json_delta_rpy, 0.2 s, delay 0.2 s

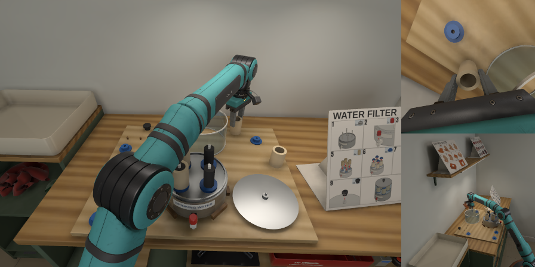R 739 -642 82, 0 0 -100, -57 82 0, 47. Camera 65 -326 573, 77 -19 -61, -23 -97 1

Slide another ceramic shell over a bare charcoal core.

{"arm": {"position": {"x": -9.0, "y": 7.0, "z": 46.5}, "rotation": {"roll": 0.1, "pitch": 0.0, "yaw": -0.8}, "grip": 0.33}}
